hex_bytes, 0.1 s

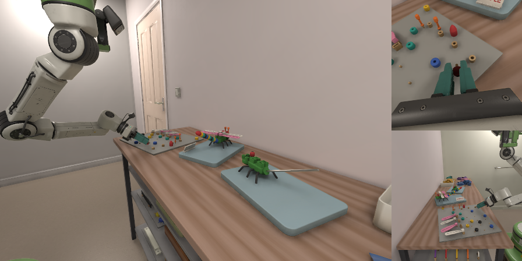R -277 276 935, 80 57 15, 18 0 -98, 17. Base. Camera 325, 0 23 97, 100 1 0

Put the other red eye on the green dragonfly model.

8F785C7C1800800800E44800800800
